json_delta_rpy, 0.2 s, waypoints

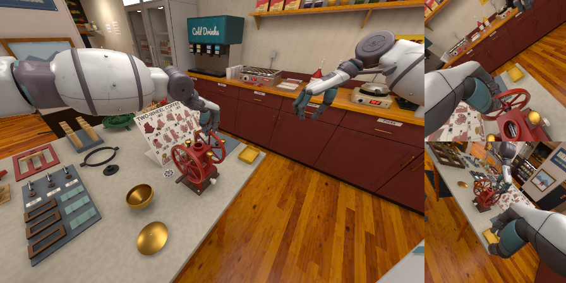R 553 -595 336, 0 0 -100, 50 87 0, 29, tips 21 33 154, 34 83 155, 9 82 154. L 703 -220 261, 1 -2 -100, -45 89 -2, 6, tips 21 -41 153, 34 -68 154, 7 -67 154. Base. Head -22 37. Camera 212 -33 600, 74 -30 -61, -38 -93 0

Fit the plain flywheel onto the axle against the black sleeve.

{"right": {"position": {"x": -0.7, "y": 0.4, "z": 0.6}, "thumb": {"thumb_x": 0.4, "thumb_y": -0.6, "thumb_z": 0.0}, "index": {"index_x": 0.0, "index_y": -0.1, "index_z": 0.0}}, "left": {"position": {"x": -1.1, "y": 0.7, "z": 0.1}, "rotation": {"roll": 0.2, "pitch": 0.0, "yaw": 0.0}, "grip": 0.00, "thumb": {"thumb_x": 0.0, "thumb_y": -1.0, "thumb_z": -0.5}, "middle": {"middle_x": 0.0, "middle_y": 0.5, "middle_z": -0.5}}, "base": {"forward": -0.1, "left": 0.0, "turn_left": 0.0}}
